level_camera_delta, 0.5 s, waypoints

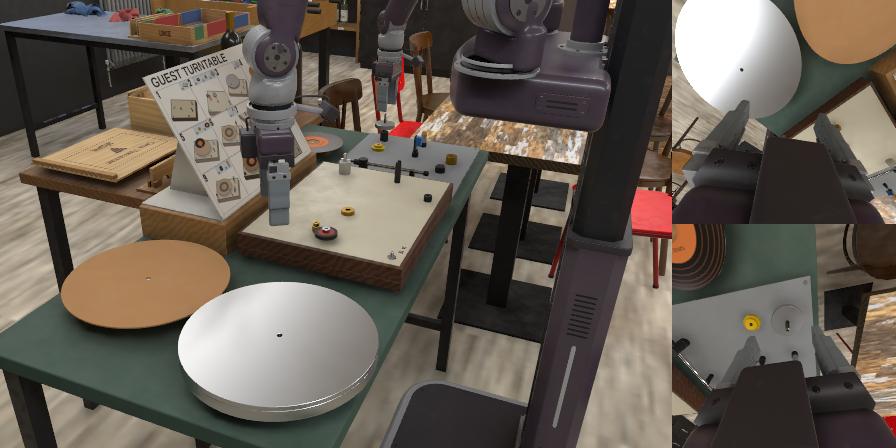R 157 493 1730, 0 100 -1, 38 1 92, 76. L -85 395 841, 0 100 1, -23 -1 97, 94. Base. Camera 608, 1 46 89, 100 -2 0

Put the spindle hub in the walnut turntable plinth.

R502500506501500500500 L499500499 B500500500
